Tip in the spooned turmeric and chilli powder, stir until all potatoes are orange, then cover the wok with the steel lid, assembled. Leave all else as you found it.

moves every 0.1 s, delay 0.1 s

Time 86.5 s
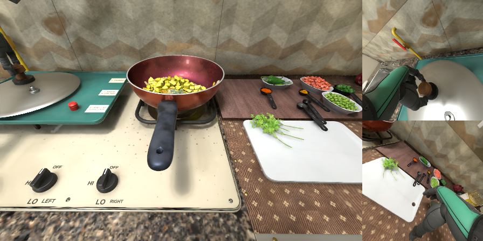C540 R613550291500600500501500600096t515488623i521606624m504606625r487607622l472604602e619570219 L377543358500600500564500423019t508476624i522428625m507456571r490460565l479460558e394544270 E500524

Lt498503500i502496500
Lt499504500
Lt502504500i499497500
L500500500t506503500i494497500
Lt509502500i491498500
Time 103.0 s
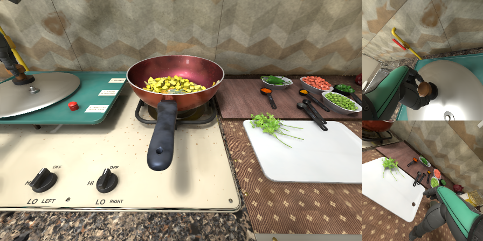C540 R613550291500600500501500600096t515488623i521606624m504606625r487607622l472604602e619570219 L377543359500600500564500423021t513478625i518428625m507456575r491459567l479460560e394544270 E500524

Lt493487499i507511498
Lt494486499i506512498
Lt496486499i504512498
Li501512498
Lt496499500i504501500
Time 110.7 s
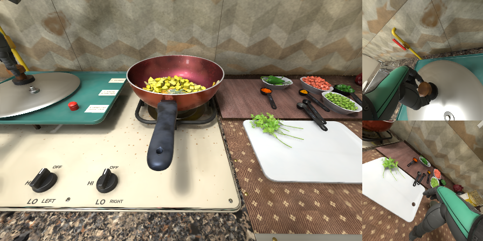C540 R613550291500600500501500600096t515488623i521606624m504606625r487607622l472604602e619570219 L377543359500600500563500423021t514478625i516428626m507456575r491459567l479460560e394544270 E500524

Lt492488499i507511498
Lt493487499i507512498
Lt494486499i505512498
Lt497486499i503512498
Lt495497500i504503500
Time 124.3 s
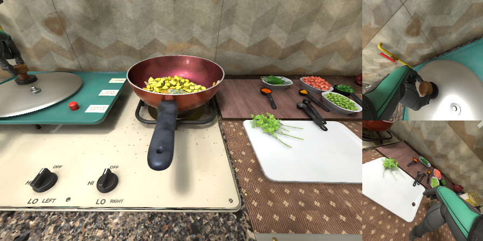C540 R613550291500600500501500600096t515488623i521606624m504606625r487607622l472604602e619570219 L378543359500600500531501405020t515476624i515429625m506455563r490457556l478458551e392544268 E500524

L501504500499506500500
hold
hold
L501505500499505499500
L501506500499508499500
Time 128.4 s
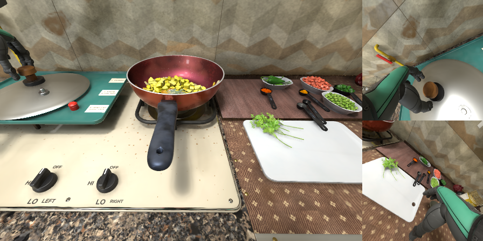C540 R613550291500600500501500600096t515488623i521606624m504606625r487607622l472604602e619570219 L382544358500600501533501406063t515491625i523414625m506414625r490460566l479461560e393546268 E500524

L510497498500479501500t500499500r500499500l500499500
L508497499500483500500t500496500i500503500m500503500r500500499
L506498499500488500500t500502500i500501500m500501500r500500501l500500501
L504499499500492500500
L502499499500496500500
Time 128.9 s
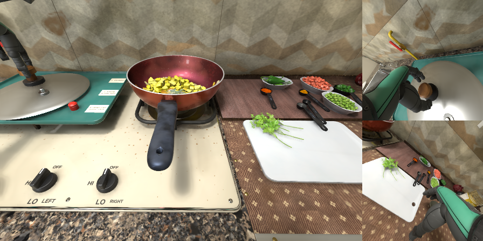C540 R613550291500600500501500600096t515488623i521606624m504606625r487607622l472604602e619570219 L387542357500600500563500423057t515488625i523416625m506416625r490460566l479461560e396546271 E500524

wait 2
L500500500
Lt500498500i500502500m500503500
Lt500496500i500505500m500505500
Lt500496500m500505500
Lt500496500i500505500m500505500
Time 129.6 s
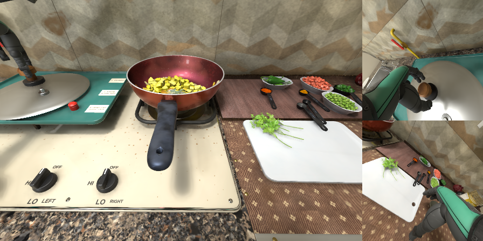C540 R613550291500600500501500600096t515488623i521606624m504606625r487607622l472604602e619570219 L387542357500600500566500425055t515488625i523418625m506419625r490460566l479461560e397546272 E500524

Lt500496500i500505500m500505500
Lt500496500i500505500m500505500
Lt500496500i500505500m500505500
Lt500496500i500505500m500505500
Lt500495500i500505500m500505500
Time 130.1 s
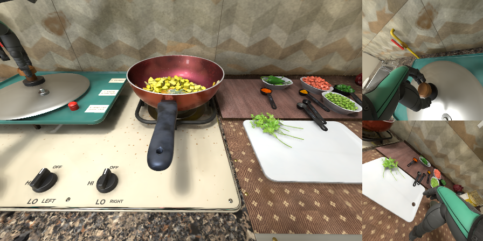C540 R613550291500600500501500600096t515488623i521606624m504606625r487607622l472604602e619570219 L387542357500600500566500425041t515482625i523426626m506427625r490460566l479461560e397546272 E500524

Lt500495500i500505500m501500500
Lt500495500i500501500m500499500
Lt501486497i500507498m500508497r500500498l500500498
Lt502474492i499514496m499515495r500500497l501500497
Lt502472491i498516496m499516495r500500497
Lt502471491i498516496m500516495r500500497l501499497
Lr500500497
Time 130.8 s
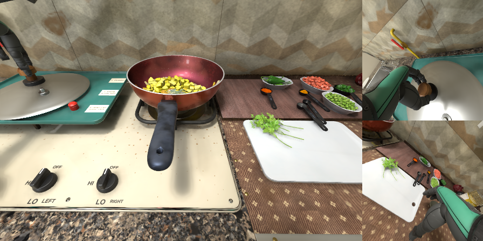C540 R613550291500600500501500600096t515488623i521606624m504606625r487607622l472604602e619570219 L387542357500600500566500425032t515477624i524431625m506429625r490460563l479461557e397546272 E500524

Lr500500497l500500498
Lt503467488i498517495m499517494r500500497l500500498
Lt503464486i497519494m499519493l500500498
Lt504460483i497521493m499521491r500499497l500499498
L500502500l500499498
L500504500l500499498e497500497
Lr500499499
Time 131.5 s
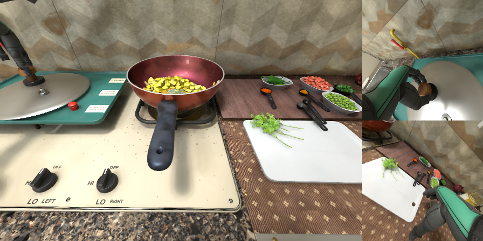C540 R613550291500600500501500600096t515488623i521606624m504606625r487607622l472604602e619570219 L387542357500600500566500425031t516476624i524431625m506430625r490459558l479459553e397546272 E500524

L500504500499500500500
L500504500499503500500
L500504500499505500500r499499499l500499499
L500504500499507500500
L500504500499508500500
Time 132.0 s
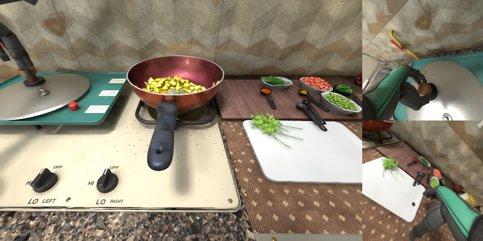C540 R613550291500600500501500600096t515488623i521606624m504606625r487607622l472604602e618570219 L387543357499600500563501423031t516476624i524431625m505430625r490458557l478459551e395546271 E500524

L500504500499508500500
L500504500500508499500t501462484i497522493r500499500
L500504500500508499500
L500504500499508500500
L500504500499508500500
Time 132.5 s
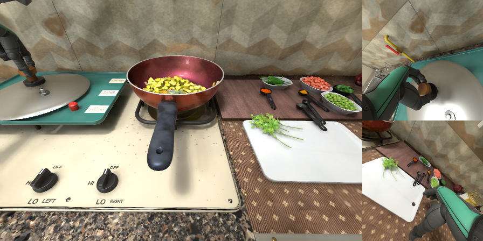C540 R613550291500600500501500600096t515488623i521606624m504606625r487607622l472604602e618570219 L387543357500600500553501415030t519476624i524431625m505430625r490457556l478458551e394547270 E500524

L501504500499507500500t498462484m501520492
L500504500500506500500
L500504500500505500500t496463484
hold
L500504500499503500500
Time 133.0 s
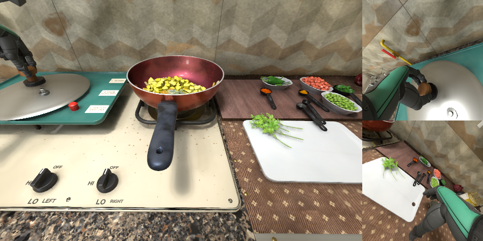C540 R613550291500600500501500600096t515488623i521606624m504606625r487607622l472604602e618570219 L387543357499600500544501410030t520475624i524431625m505430625r490457556l478458551e393547269 E500524

L500504500499504500500t495463484
hold
L500500500500500500500
Lt494463484
hold
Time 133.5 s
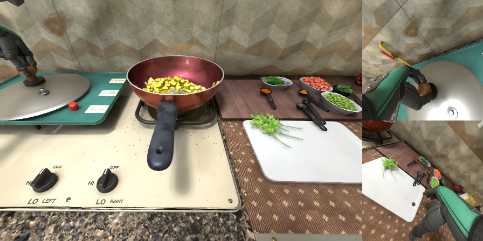C540 R613550291500600500501500600096t515488623i521606624m504606625r487607622l472604602e619570219 L387543357499600500542500409030t520475624i524431625m505430625r490457556l478458551e393547269 E500524

hold
hold
hold
hold
Lt495462484
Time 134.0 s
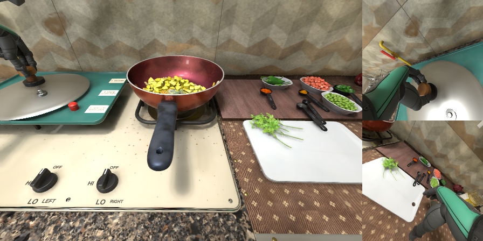C540 R613550291500600500501500600096t515488623i521606624m504606625r487607622l472604602e619570219 L387543357499600500542500409030t517476624i524432625m505430625r490457556l478458551e393547269 E500524

Lt497480494i498511497m501511497
Lt501500500i500499500m500501500
Lt501501500m500499500
Lt501501500i500498500m500499500
Lt500501500i500498500m500498500
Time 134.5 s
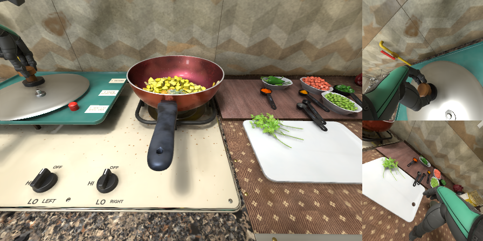C540 R613550291500600500501500600096t515488623i521606624m504606625r487607622l472604602e619570219 L387543357499600500542501409034t517478624i524430626m505428626r490457556l478458551e393547269 E500524

Lt500502500i500497500m500498500
Lt499508500i500492500m500492500r500502503l500502503
Lt498510500i500489500m500489500r500503504l500501503
Li499492500m501493500r500502507l501502506
Lt499503500l501501503
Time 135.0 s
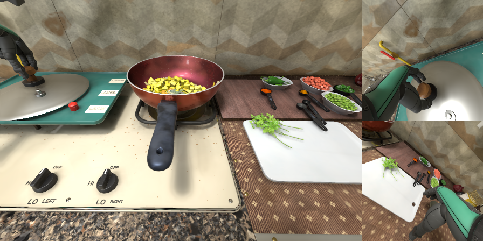C540 R613550291500600500501500600096t515488623i521606624m504606625r487607622l472604602e619570219 L387543357499600500541500409053t516487624i524420626m505418626r490459560l478459553e393547269 E500524

Lr500500504
Ll500500502
Lr500500502
hold
Lr500500501l500500502
hold
Ll501500501
L499499500t500495500i500505500m500506500
L498498499
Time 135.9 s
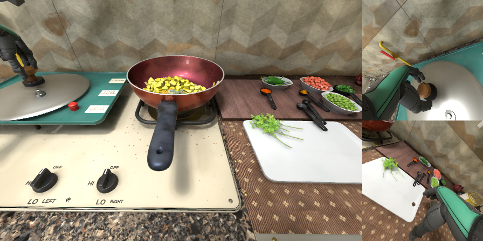C540 R613550291500600500501500600096t515488623i521606624m504606625r487607622l472604602e619570219 L387543357499600500541500409056t515489624i524418626m506417626r490460566l478460559e393547269 E500524

Lt500495500i500505500m500506500
Lt500496500i500505500m500506500
L500499500t500496500i500505500m500506500
Lt499496500i500506500m500506500
Lt499496500i500506500m500506500
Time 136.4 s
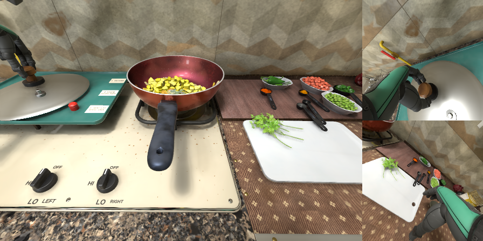C540 R613550291500600500501500600096t515488623i521606624m504606625r487607622l472604602e619570219 L387542357499600500541500409040t516482624i524426626m506427626r490460566l479460559e393547269 E500524

Lt500496500i500506500m500501500
Lt501493499i500504499m500505498
Lt502476494i499511497m500513495r500500498l500500498
Lt504463487i498518494m499519492r500500497
Lt503470491i498515496m499515494r500500497l501500497
Lt502469490i498516495m499517493r500500497
Lr500500497l501500498
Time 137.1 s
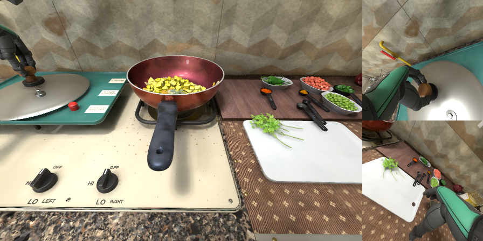C540 R613550291500600500501500600096t515488623i521606624m504606625r487607622l472604602e619570219 L387542357499600500541500409032t515478624i524432625m506431625r490460562l479460556e393547269 E500524

Lm500517494r500500497l500500498
hold
L499497500500499500500i497515496r500499497l500500498
L498492502500497500500
L496490503500494500500t503467489i497516495m499518493r500499498l500499498
L494491503501489500500t504463486i497518494m499520491r500499498
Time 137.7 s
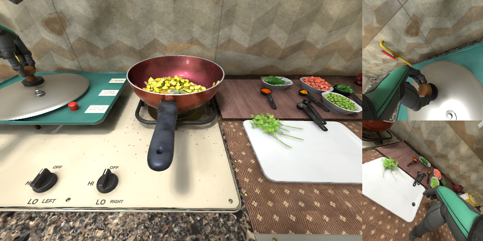C540 R613550291500600500501500600096t515488623i521606624m504606625r487607622l472604602e619570219 L386542357499600500543500410032t515478624i525432625m506431626r490459558l479460553e394546269 E500524

L491494503501484500500t505460483i497520493m499522490
L489495503500481500500t505458482i496521493m500523490r499499499l500499499
L489497503500482500500m500523490r499499499
L491498503500485500500r500499499
L494501502500489500500
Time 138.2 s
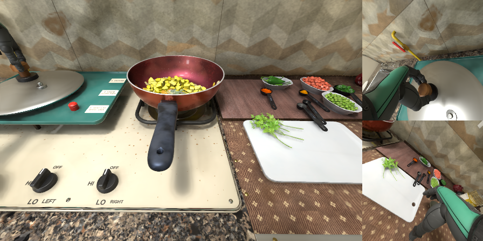C540 R613550291500600500501500600096t515488623i521606624m504606625r487607622l472604602e619570219 L382540359500600500565500424031t516477624i524432625m507431626r490458556l478458551e397542273 E500524

L497505500500494500500
L499505499
L499502499
hold
hold
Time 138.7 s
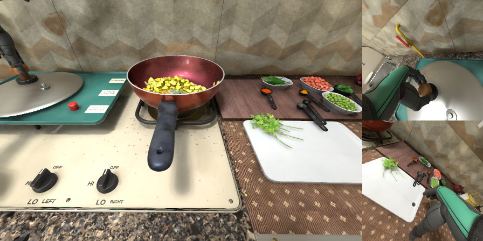C540 R613550291500600500501500600096t515488623i521606624m504606625r487607622l472604602e619570219 L380542360500600500573500431031t516478624i524432625m506431626r490458556l478458551e398542273 E500524

hold
L501499499
L501500499
L500501499
hold
L500502500
hold
L500502500500503500500
L500502500500506500500
L500502500500507500500
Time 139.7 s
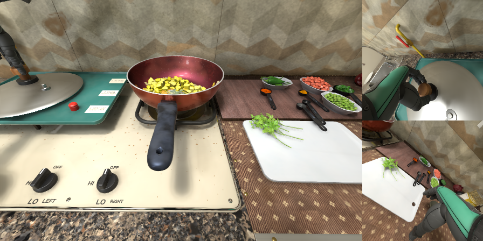C540 R613550291500600500501500600096t515488623i521606624m504606625r487607622l472604602e618570219 L380543360500600500572500430031t516477624i524432625m506431626r490458556l478458551e397543273 E500524

L500501500499507500500
L500502500499508500500
L501502500500508499500
L501501500500508499500t500459482i498522492
L501501501500508500500
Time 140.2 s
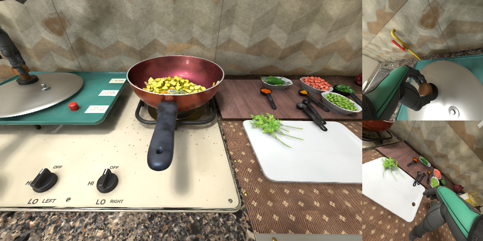C540 R613550291500600500501500600096t515488623i521606624m504606625r487607622l472604602e618570219 L379542360500600500563500422031t519477624i523431626m506432626r490458556l478458551e396544272 E500524

L501502501500508500500
L501501500500508500500
Lt497458482m499520491
hold
Lt495459482m500520491
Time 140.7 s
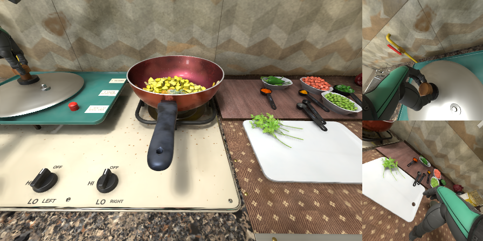C540 R613550291500600500501500600096t515488623i521606624m504606625r487607622l472604602e619570219 L380542360500600500554500416031t521477624i525431625m505433625r490458556l478458551e395544271 E500524

hold
hold
L500501500500504500500
L500502500500506500500t495459482
L500501500500507500500
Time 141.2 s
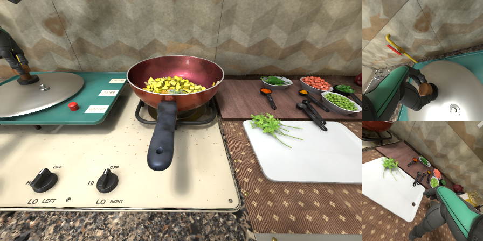C540 R613550291500600500501500600096t515488623i521606624m504606625r487607622l472604602e619570219 L380542360500600500552500415031t520477624i525432625m505432625r490458556l478458551e395544271 E500524

L500501500499506500500
L500501500499505500500t494459482
hold
hold
hold
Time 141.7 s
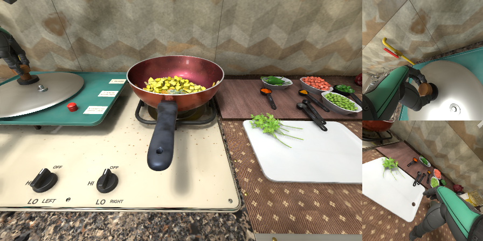C540 R613550291500600500501500600096t515488623i521606624m504606625r487607622l472604602e618570219 L380542360500600500546500411031t518478624i525432625m505432625r490458556l478458551e394544270 E500524

hold
hold
L500501500500503500500
L500501500500505500500
L500501500500507500500
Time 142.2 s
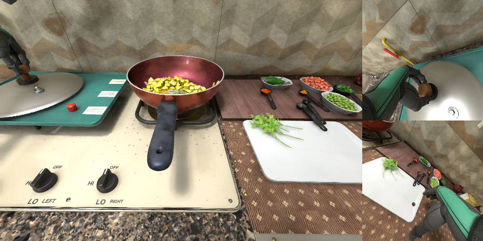C540 R613550291500600500501500600096t515488623i521606624m504606625r487607622l472604602e619570219 L380542360500600500545500410031t515478624i525432625m506431626r490458556l478458551e394544270 E500524

L500501500500507499500
hold
hold
hold
hold
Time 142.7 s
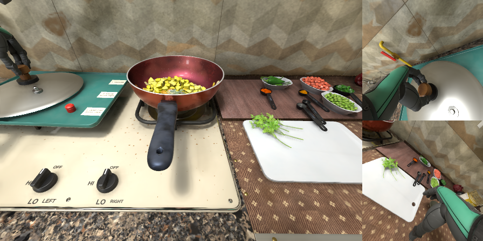C540 R613550291500600500501500600096t515488623i521606624m504606625r487607622l472604602e619570219 L380542360500600500538500408031t515478624i525433625m506431625r490458556l478458551e394544270 E500524

hold
L500501500500503500500
L500501500500506500500
L500501500499507500500
L499501500499507500500
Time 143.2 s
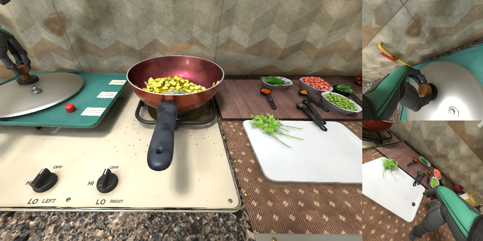C540 R613550291500600500501500600096t515488623i521606624m504606625r487607622l472604602e618570219 L380542360500600500535500406031t514477624i525432625m506431626r490458556l478458551e394544270 E500524

hold
hold
hold
Lt504459483m500523490
hold
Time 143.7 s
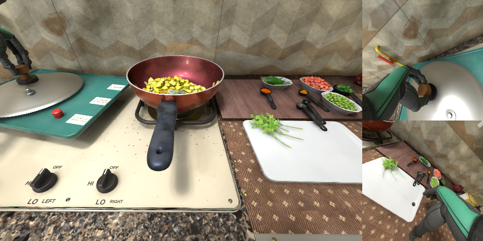C540 R613550291500600500501500600096t515488623i521606624m504606625r487607622l472604602e618570219 L380542360500600500529500404031t510477624i525433625m506430626r490458556l478458551e393544270 E500524

L499502500t503468489i496515495m499518493
L500502500t500489498i498505499m498506499
Lt499500500i500499500m499500500
Lt500501500i501499500m500499500
Lt500501500i500498500m500499500
Lt500501500i500498500m500498500
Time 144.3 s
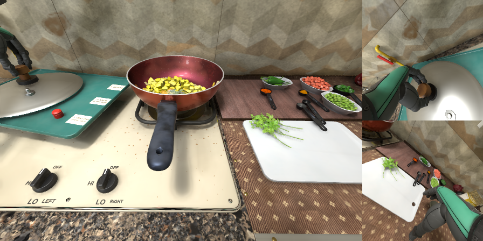C540 R613550291500600500501500600096t515488623i521606624m504606625r487607622l472604602e618570219 L380543360500600500529500404035t510480624i525432625m507428626r490458556l478458551e393544270 E500524

Lt501505500i500494500m500495500r500501501l500501501
Lt503509499i499489500m500490499r500503503l500502504
Lt504509500i499489500m500491499r500501506l500501503
Lt503505500r500501505l501501505
Lt502501501m500499500
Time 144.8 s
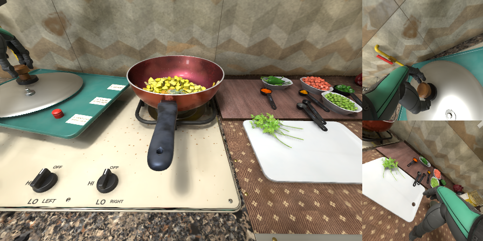C540 R613550291500600500501500600096t515488623i521606624m504606625r487607622l472604602e619570219 L380543360500600500529500404054t513488624i525420625m507419625r490460559l478460554e394544269 E500524

Li499499500r500500502l501501504
Lr500500502l500500502
Lt500499500r500500502l500500502
Lr500500502
Lr500500502
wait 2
L500500499500497500500
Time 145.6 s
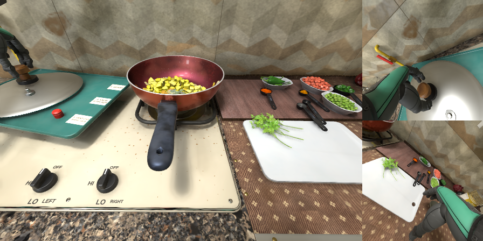C540 R613550291500600500501500600096t515488623i521606624m504606625r487607622l472604602e619570219 L380543360500600500529500404056t515489624i523418625m507418625r490460566l479461560e394544269 E500524

L500499499501493500500
L499499500501488500500
L499498500500484500500
L499498500500480500500
L500498500500478500500
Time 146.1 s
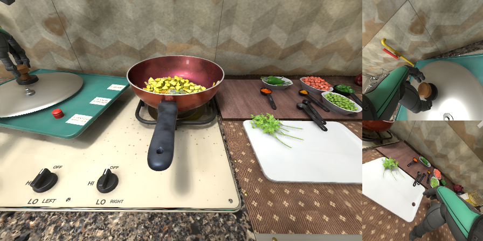C540 R613550291500600500501500600096t515488623i521606624m504606625r487607622l472604602e619570219 L380543360500600500547500412056t515489624i523418625m507418625r490460566l479461560e394545270 E500524

L500498499500479500500
L499498499500482500500
L499498500500487500500
L500499500500491500500
hold
